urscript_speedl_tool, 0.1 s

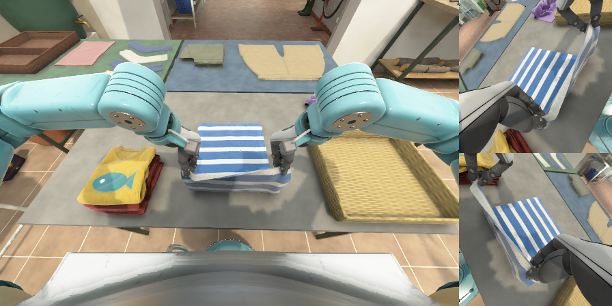R 136 353 189, 12 92 -38, -28 39 87, 0, tips 14 39 125, 22 54 127, 4 51 126. L -106 353 188, -12 92 -38, -28 -40 -87, 0, tips 16 -37 125, 22 -51 126, 3 -47 124. Base. Head 0 56. Camera 1330, 0 83 56, 100 0 0

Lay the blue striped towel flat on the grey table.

speedl(in_tool([0.011, 0.053, 0.086, 0.10, -0.02, 0.01]), a=5) # right
rq_move(255) # right
set_thumb([0.000, 0.000, 0.000]) # right
set_index([0.000, 0.000, 0.000]) # right
set_middle([0.000, 0.000, 0.000]) # right
speedl(in_tool([-0.021, -0.040, 0.076, -0.03, 0.01, 0.00]), a=5) # left
rq_move(255) # left
set_thumb([0.000, 0.000, 0.000]) # left
set_index([0.000, 0.000, 0.000]) # left
set_middle([0.000, 0.000, 0.000]) # left
set_base([0.000, 0.000, 0.00])
set_head([0.00, 0.00])
